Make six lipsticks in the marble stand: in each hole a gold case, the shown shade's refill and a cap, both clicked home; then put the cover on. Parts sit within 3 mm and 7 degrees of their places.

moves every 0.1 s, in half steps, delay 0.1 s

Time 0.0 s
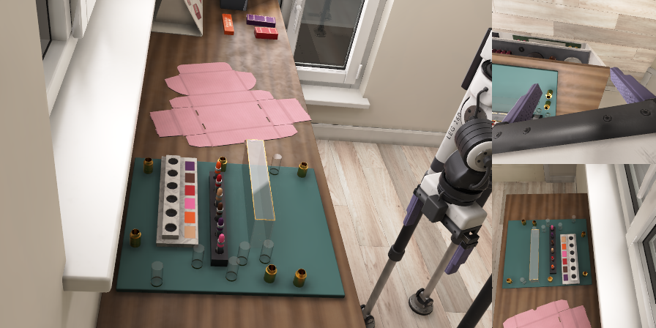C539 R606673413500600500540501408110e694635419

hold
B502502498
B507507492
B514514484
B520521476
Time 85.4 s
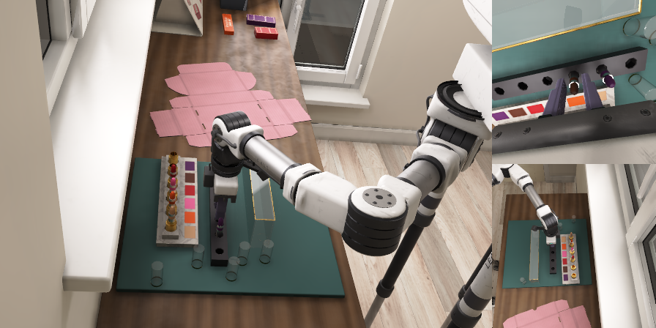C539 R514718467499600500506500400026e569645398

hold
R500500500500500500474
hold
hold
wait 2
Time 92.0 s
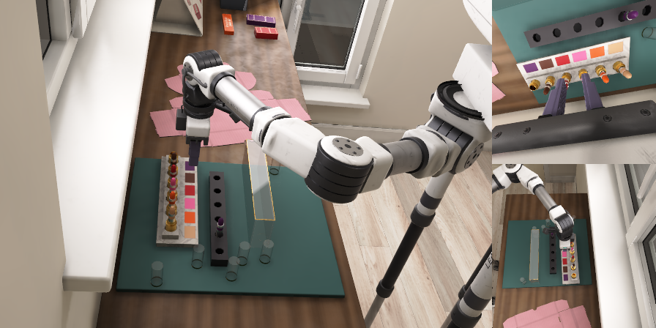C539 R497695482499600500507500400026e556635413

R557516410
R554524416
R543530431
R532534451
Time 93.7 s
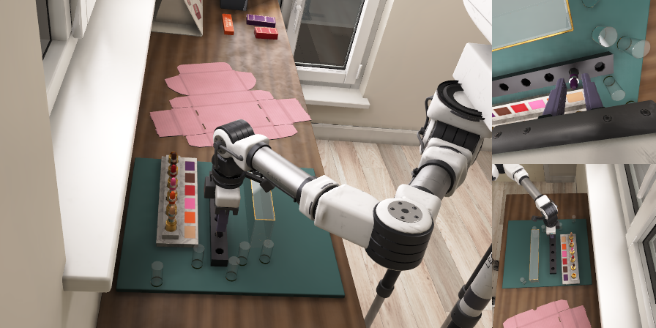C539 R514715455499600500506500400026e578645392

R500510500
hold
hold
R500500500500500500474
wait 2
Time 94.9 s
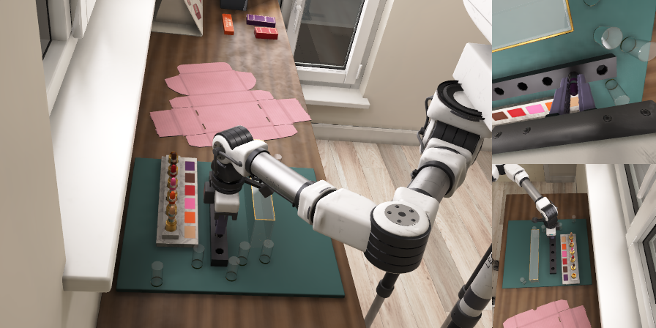C539 R514718455499600500506500400013e578647392

R500474500
R500450500
R499432503
R491424516
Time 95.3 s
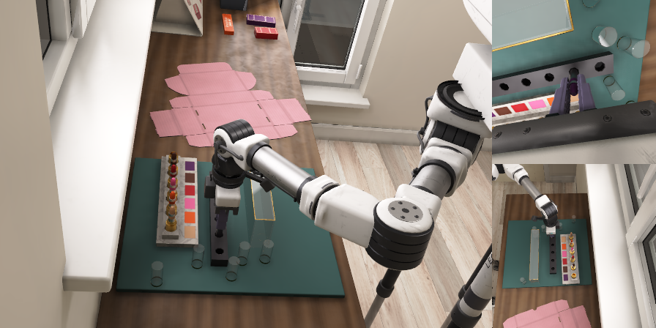C539 R514712455499600500506500400013e578644392

R484428530
R476438546
R470450559
R461464574
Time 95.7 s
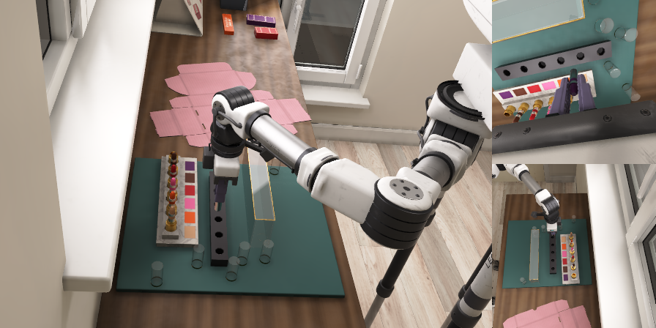C539 R511697461499600500506500400013e574636396

R454474585
R451484588
R453492588
R452498590
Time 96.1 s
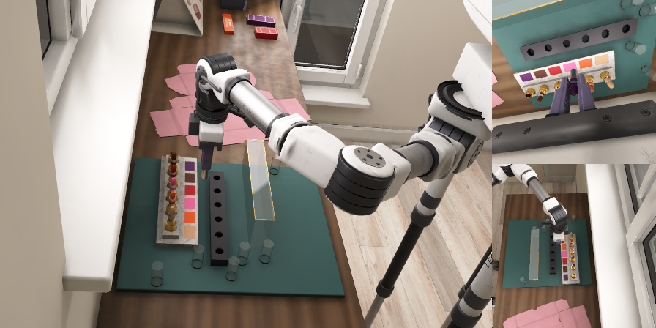C539 R502691479500600500506500400013e560633410

R452500590
R452500590
R453504586501498502500
R460514577
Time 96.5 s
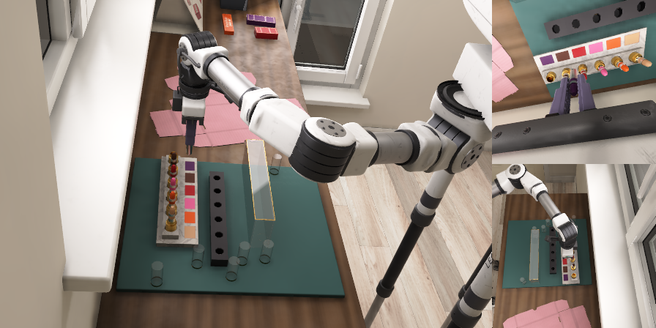C539 R491691498500600500506500400013e547633428

R465528564
R475548545
R485558528
R492550512
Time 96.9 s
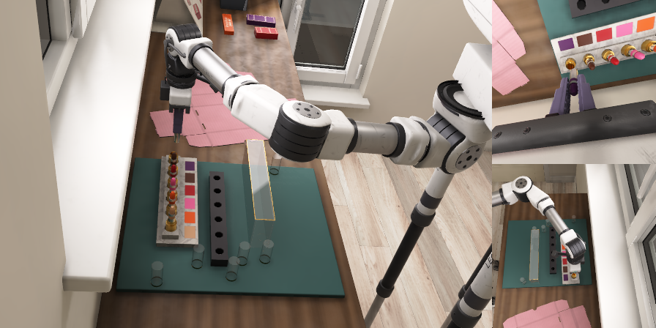C539 R484697512499600500507500400013e541637442

R497534503
R500516500
hold
hold
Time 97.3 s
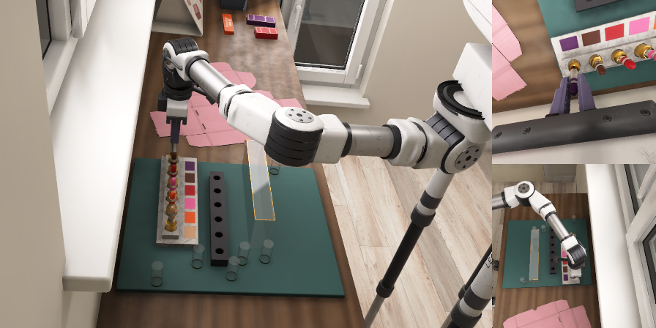C539 R483705514499600500507500400013e540641443

R502504499
R501510497
R499512498
R500512500
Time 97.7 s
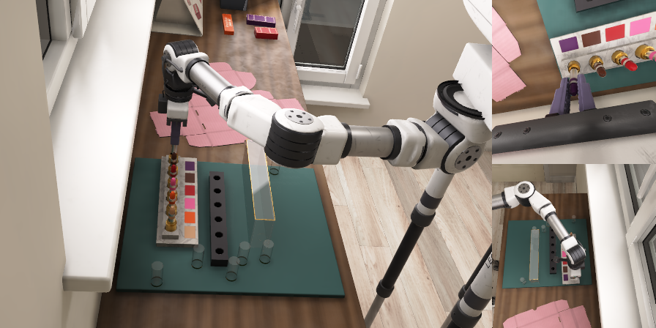C539 R483706514499600500507500400013e540642443

R501514502
R500520500
R500524500
R500526500
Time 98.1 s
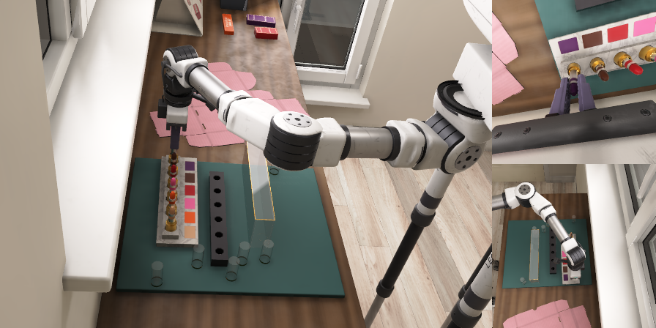C539 R483710513499600500507500400013e539644443

R500524500
R500520500
R500516500
R500516500
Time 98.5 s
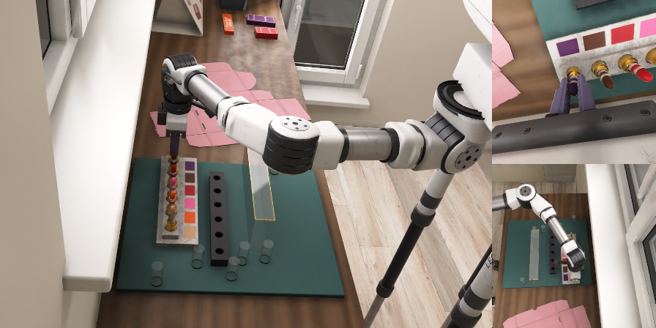C539 R483714514499600500507500400013e539646443

R498524501
R500528500
R500528500
hold
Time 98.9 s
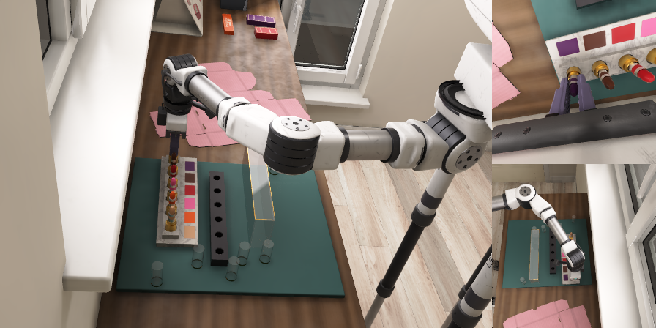C539 R483715514498600500507500400013e539646443

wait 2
R502512499
R502504499499500498513
R502502499
hold
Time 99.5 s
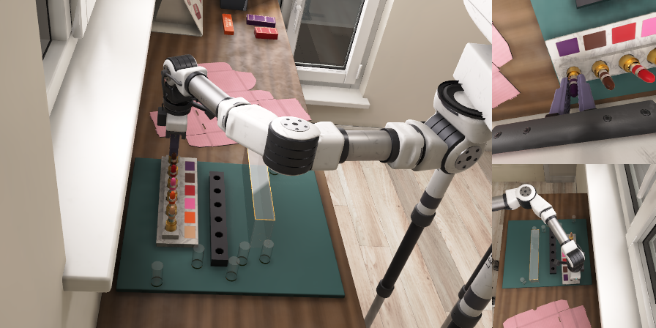C539 R483715514498600500507500400013e539646443

hold
R500500500
hold
R500496500
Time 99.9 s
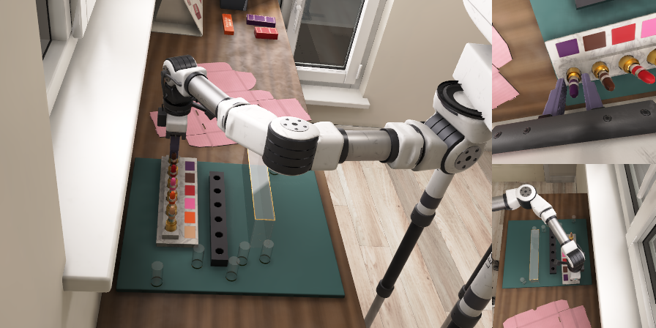C539 R483715513499600500507500400026e539646443

R500486500
R500472500
R500446500
R501428497500500500510
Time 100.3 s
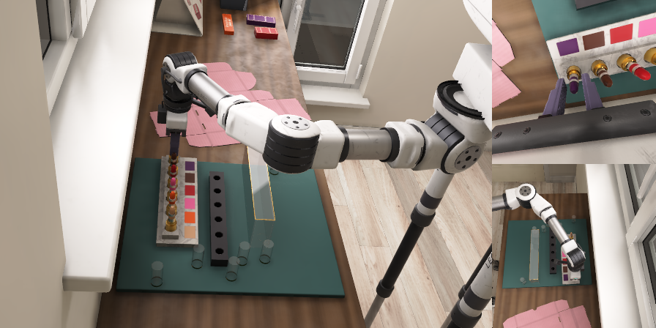C539 R483712513499600500507500400026e539645443

R505430481
R511444459
R519462430
R524478410
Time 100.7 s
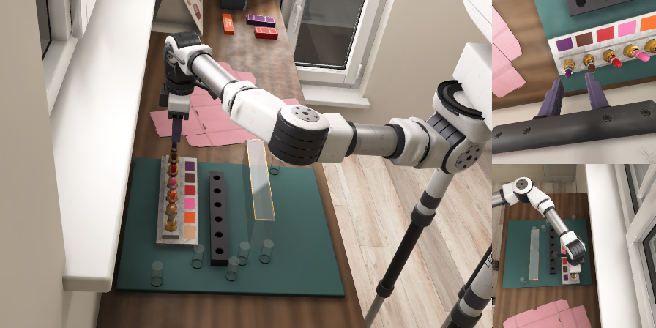C539 R484698509499600500507500400036e542637439

R526492399
R527500396
R528504394
R528506394
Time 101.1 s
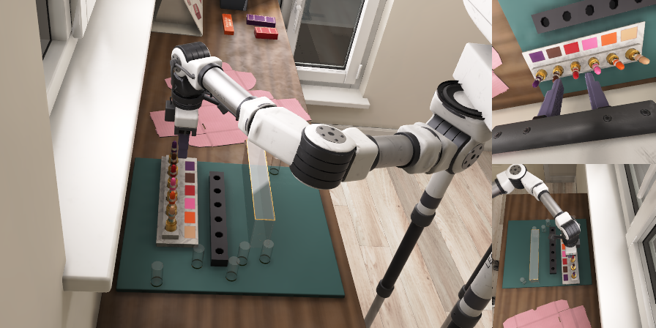C539 R490695488499600500507500400036e551635421

R527508396
R527510396
R527514396
R527518396
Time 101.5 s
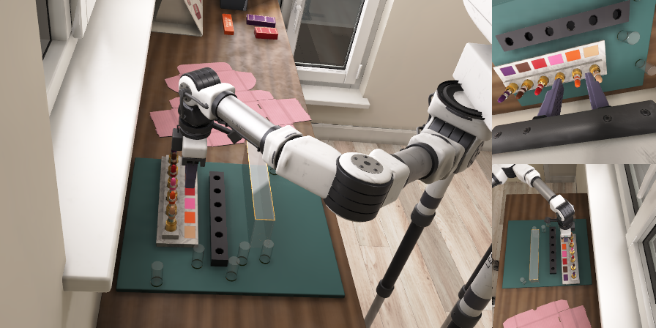C539 R496696466499600500507500400036e563636405

R526524403
R523530413
R517538431
R514544449
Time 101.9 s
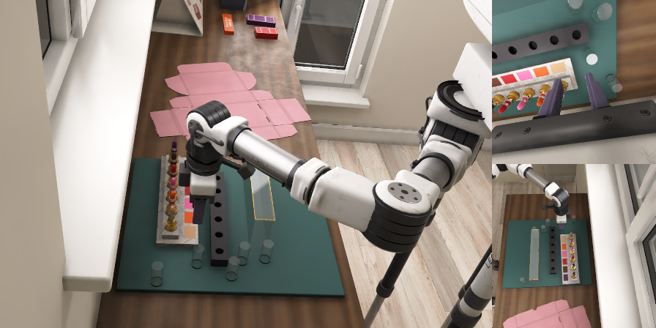C539 R502701445499600500507500400036e576639394

R508540471
R502532488
R499516498
hold
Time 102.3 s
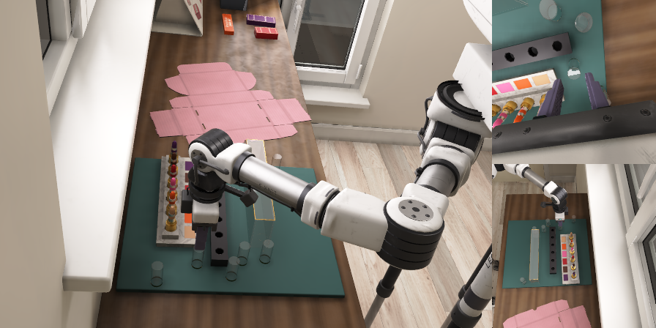C539 R503710438499600500507500400036e581643390

hold
R503512501
R503524501
R502532499
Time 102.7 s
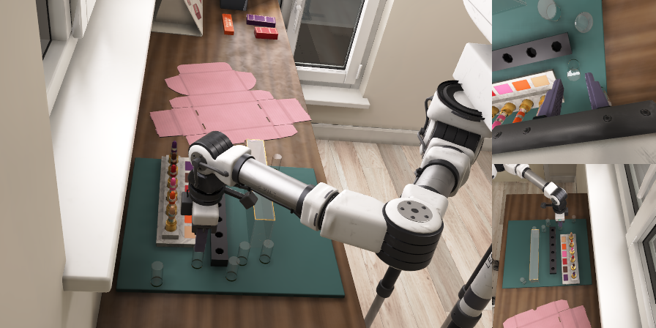C539 R504711438499600500507500400036e581643390

R500534500
R500530500
R500524500
R500516500
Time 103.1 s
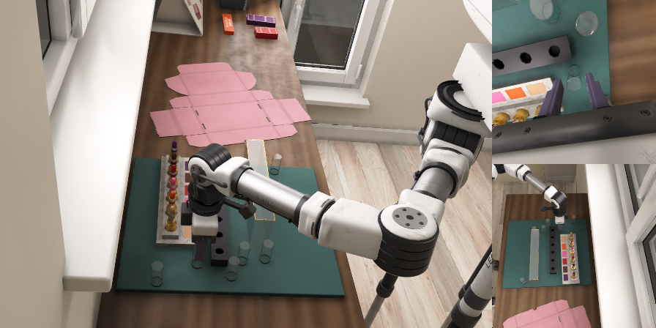C539 R504718438499600500507500400036e580647390

R500508500
hold
R500500500500500500464
hold
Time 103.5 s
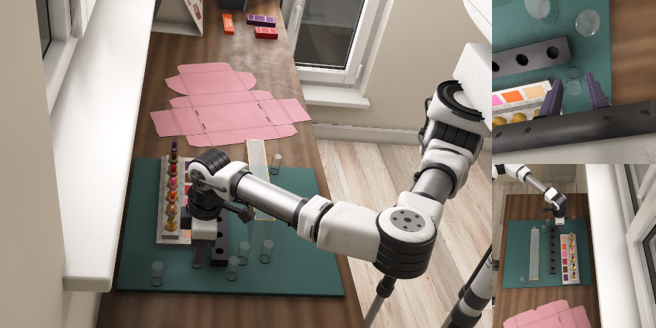C539 R504720438499600500507500400036e580648390

hold
hold
hold
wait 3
R500490500
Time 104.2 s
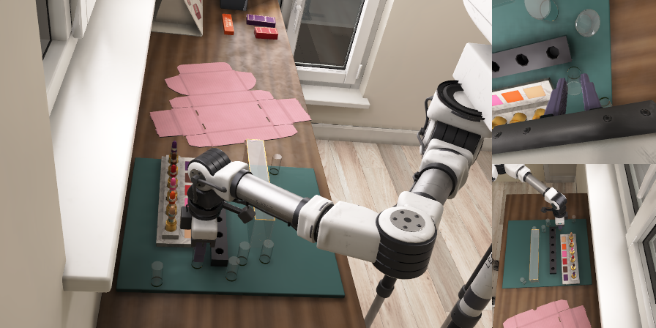C539 R504720438499600500507500400023e580648390

R500476500
R501456502
R497438503
R493426509
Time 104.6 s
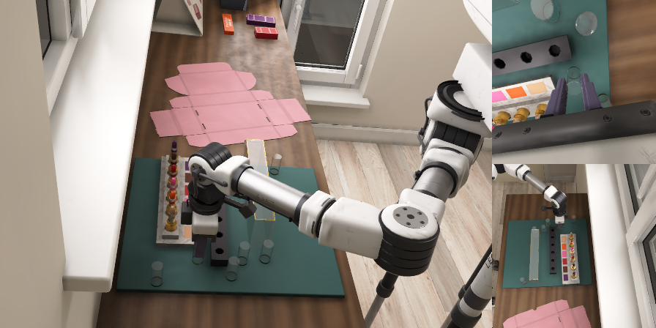C539 R504715438499600500507500400023e580645390

R485426517
R478434526
R470446533
R460458546
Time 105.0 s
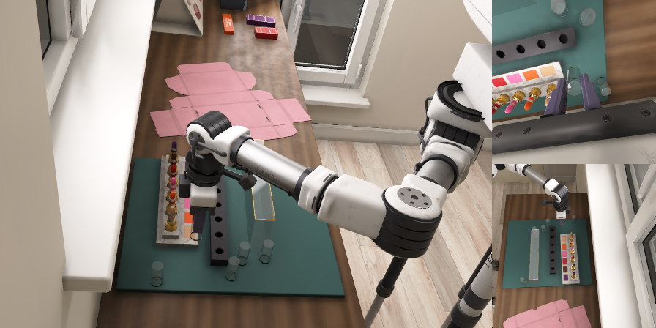C539 R502701440499600500507500400023e578638393

R453470554
R451484554
R456498550
R470508533
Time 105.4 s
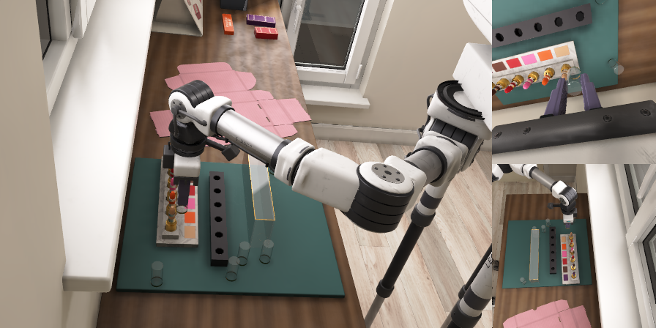C539 R491693452499600500507500400023e567635402

R485512517
R493510505
R498504501
hold
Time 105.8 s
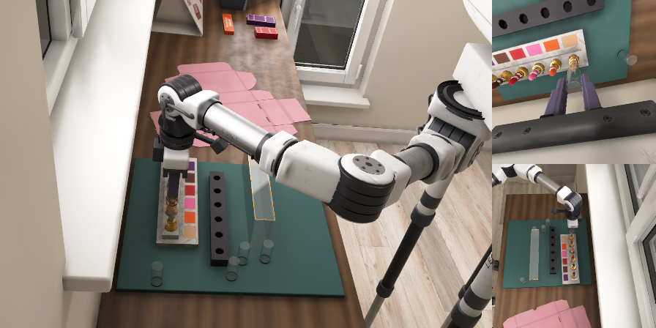C539 R487695456499600500507500400023e562636406

hold
R502512499
R504524500
R504538500
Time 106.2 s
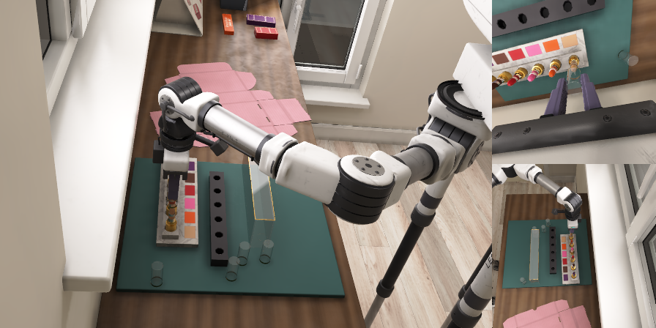C539 R487697456499600500507500400023e562636406

R502544499
R500540500
R498532501
R500520500
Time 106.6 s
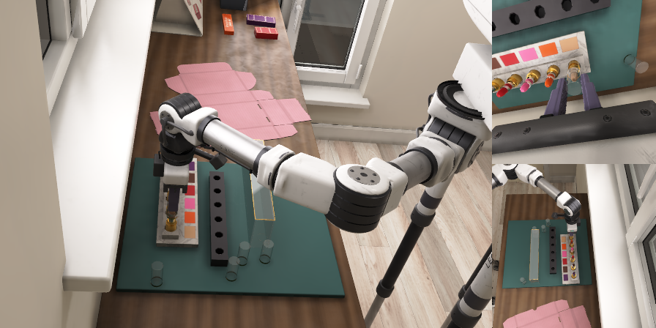C539 R488705457499600500507500400023e562640405

R500514500
R499514498
R500516500
R500518500
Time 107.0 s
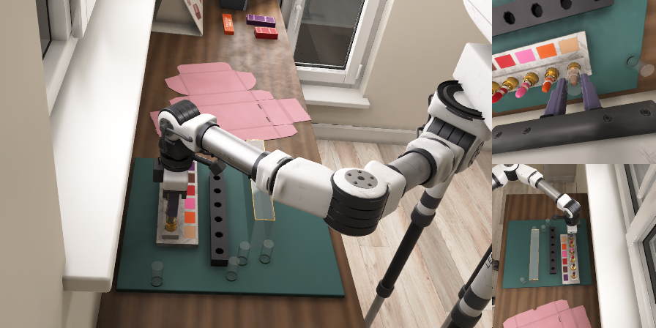C539 R488709456499600500507500400023e562642405

R500522500
R500530500
R500536500
R500536500
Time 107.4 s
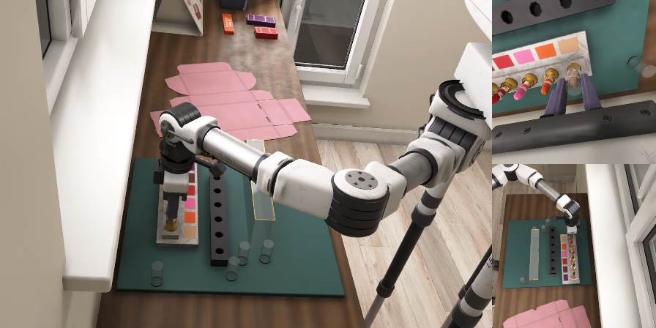C539 R488710457498600500507500400023e562643405

hold
R502530499
hold
R502528499
R502516499
R502504499500500496513
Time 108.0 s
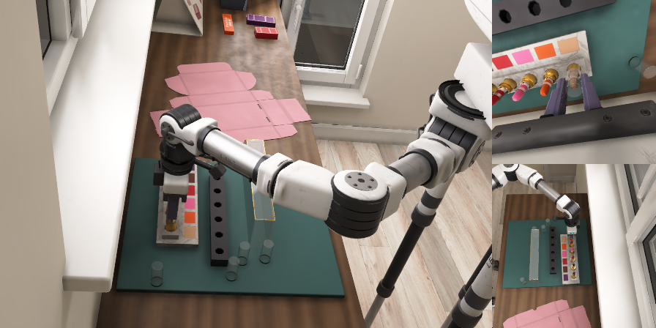C539 R488710456498600500507500400023e562644405

R502502499
R502500499499500498500
hold
hold
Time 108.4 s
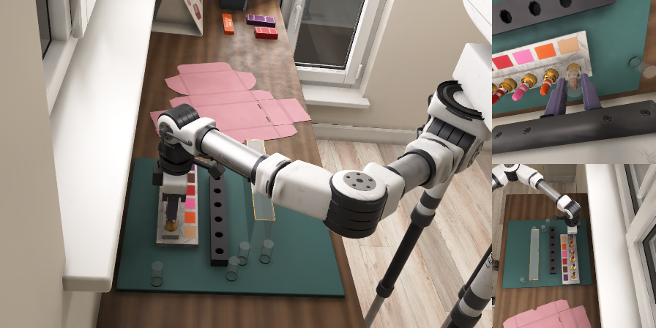C539 R488710456499600500507500400025e562643405

hold
hold
R500490500
R500476500
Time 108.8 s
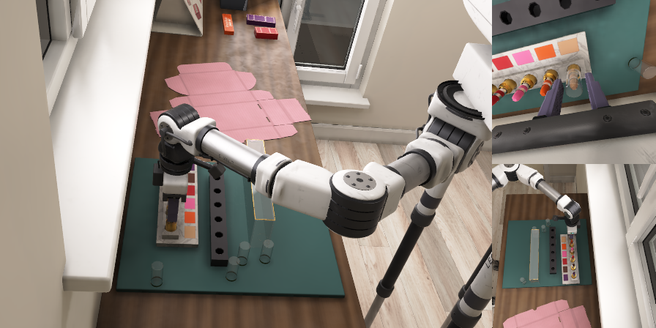C539 R488710456499600500507500400036e562643405

R500456500
R500442496
R498444479
R494456457
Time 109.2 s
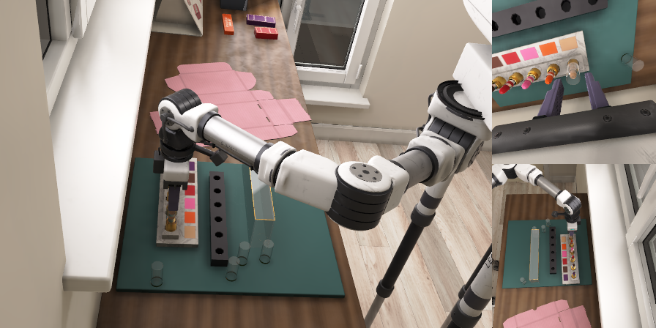C539 R488700455499600500507500400036e562639405

R491474435
R490488416
R489502408
R489514409
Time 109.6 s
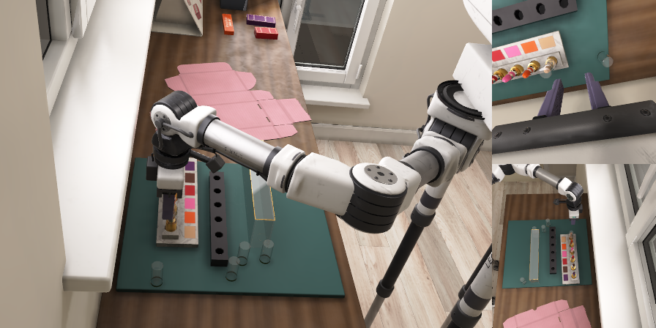C539 R486695440499600500507500400036e567636402

R490528422
R492538438
R495550465
R498556484
